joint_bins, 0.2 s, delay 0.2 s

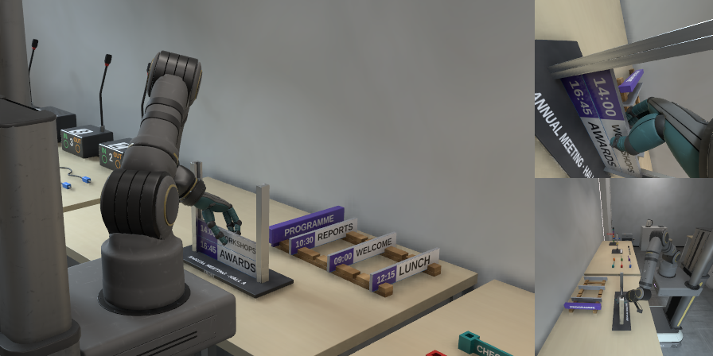R joints -35 46 20 100 -76 65 93, 430 233 75, 1 -53 -85, 100 -2 2, 11, tips 13 27 105, 21 50 105, 6 51 106. Torso joints 533. Base. Camera -556 -958 698, 65 70 -30, 74 -68 1

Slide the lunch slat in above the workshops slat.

130 120 130 131 132 130 122 58 128 127 128 128 131 128 128 130 128 128 128 128 128
